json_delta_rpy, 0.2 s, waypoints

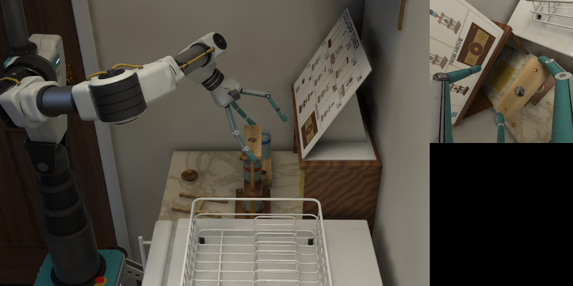R 671 -62 292, 66 0 -75, -75 -1 -66, 161, tips 0 -61 200, 88 49 197, -87 48 197. Base. Camera 648 -1399 1134, -8 83 -55, 100 6 -4

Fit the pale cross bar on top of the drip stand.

{"arm": {"position": {"x": 0.0, "y": 0.0, "z": -8.0}, "rotation": {"roll": 0.0, "pitch": -0.2, "yaw": 0.1}, "grip": 0.84, "thumb": {"thumb_x": 0.0, "thumb_y": 0.7, "thumb_z": -0.4}, "index": {"index_x": -7.4, "index_y": -1.8, "index_z": 2.3}, "middle": {"middle_x": 7.0, "middle_y": -1.7, "middle_z": 2.3}}, "base": {"forward": 0.5, "left": 0.1, "turn_left": 0.0}}
